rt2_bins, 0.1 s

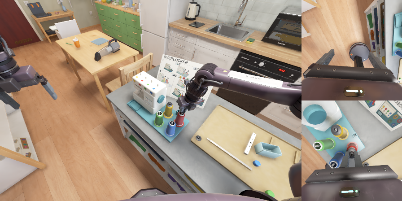R 539 -235 170, 21 4 -98, 16 -99 0, 15. L 467 385 396, -4 0 -100, 29 -96 -1, 110. Base. Head -6 48. Camera 135 -6 728, 66 -6 -75, -10 -100 0

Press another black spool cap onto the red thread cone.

0 128 128 128 128 128 128 255 128 128 128 128 128 128 0 128 128 128 128 128
